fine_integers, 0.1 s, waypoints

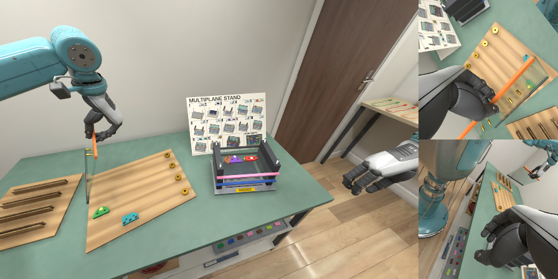R 384 -368 231, 0 0 -100, -3 100 0, 26, tips 16 26 125, 24 67 126, 6 68 126. L 454 359 305, -24 68 -70, -47 55 70, 0, tips 15 -38 125, 24 -53 125, 5 -53 124. Base. Head 4 39. Camera 151 6 561, 77 6 -63, 7 -100 0
38353,-36848,23123,483,-31382,13,2647,1550,2587,12459,2375,6698,12561,598,6770,12577,45428,35916,30540,8524,-27303,-12117,8,1518,-3787,12453,2405,-5329,12509,520,-5261,12444,0,0,0,717,6876

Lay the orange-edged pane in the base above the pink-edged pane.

38308,-36880,23133,500,-31364,-17,2679,1562,2587,12461,2345,6783,12542,692,6807,12544,44816,32326,31773,5702,-27789,-14266,39,1694,-5780,11644,2199,-4524,12192,504,-4352,11958,-1,-54,-1,861,6943
